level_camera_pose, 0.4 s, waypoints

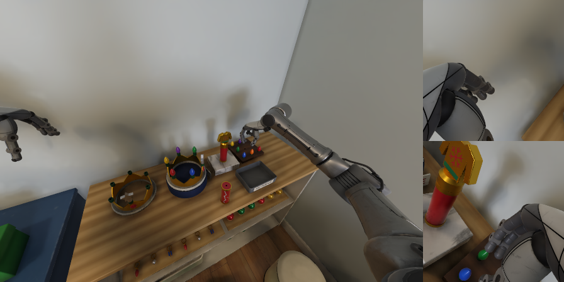R 202 477 612, 0 100 -1, -73 1 69, 31, tips 15 27 134, 26 74 135, 7 74 135, -11 43 71. L -539 272 343, 0 100 0, 12 0 -99, 104, tips 9 10 133, 25 -112 135, 6 -113 135, -11 -113 131. Base. Camera 614, 0 61 79, 100 0 0
R551619403500600499427501569031t500500500i500500500m500500500r500500500 L365568336500600500512500401104t500500500i500500500m500500500r500500500 B500500500

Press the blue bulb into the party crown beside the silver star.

R551631405501600500427500568031
